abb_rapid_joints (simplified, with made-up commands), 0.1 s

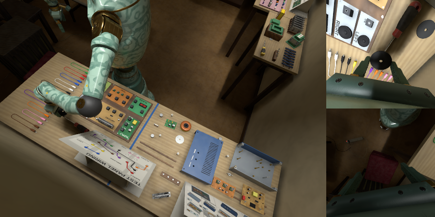R joints 56 62 -75 110 95 -93 75, 394 -313 130, 0 1 -100, 0 100 1, 110. L joints 45 68 -69 109 85 -80 40, 381 356 96, 7 -3 -100, 42 91 1, 58. Torso joints 399. Base. Camera -17 867 1034, -17 -42 -89, -98 19 10
T_ROB_R: MoveAbsJ [56.2,62.1,-75.1,110.0,94.8,-92.7,75.4], v10, fine, tool0;
T_ROB_R: g_MoveTo 110.0;
T_ROB_L: MoveAbsJ [44.8,67.9,-69.5,108.7,85.2,-79.5,39.7], v10, fine, tool0;
T_ROB_L: g_MoveTo 58.4;
Set_torso [398.6];
Set_base [0.0,0.0,0.0];

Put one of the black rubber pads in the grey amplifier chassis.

T_ROB_L: MoveAbsJ [43.9,69.2,-70.3,114.7,84.2,-80.6,37.5], v300, fine, tool0;
T_ROB_L: g_MoveTo 52.6;
